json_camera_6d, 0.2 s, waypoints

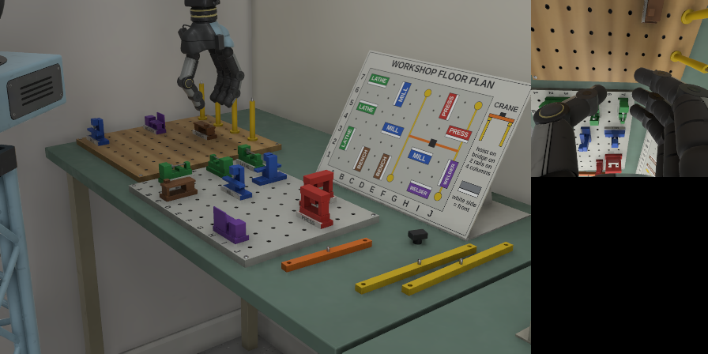R -127 -184 1647, 5 93 37, 80 -25 54, 36, tips 0 -30 176, 30 28 178, 0 29 178, -30 28 178. Camera 539, 0 -94 -35
{"arm": {"position": [-0.127, -0.184, 1.647], "rotation": [-0.593, -0.267, 0.759, 0.803, -0.254, 0.538], "gripper": 0.036, "thumb": [0.000, -0.030, 0.176], "index": [0.030, 0.028, 0.178], "middle": [0.000, 0.029, 0.178], "ring": [-0.030, 0.028, 0.178]}}

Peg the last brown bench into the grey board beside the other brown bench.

{"arm": {"position": [-0.141, -0.204, 1.708], "rotation": [-0.595, -0.260, 0.760, 0.802, -0.254, 0.541], "gripper": 0.036, "thumb": [0.000, -0.031, 0.176], "index": [0.030, 0.028, 0.178], "middle": [0.000, 0.029, 0.178], "ring": [-0.030, 0.028, 0.178]}}
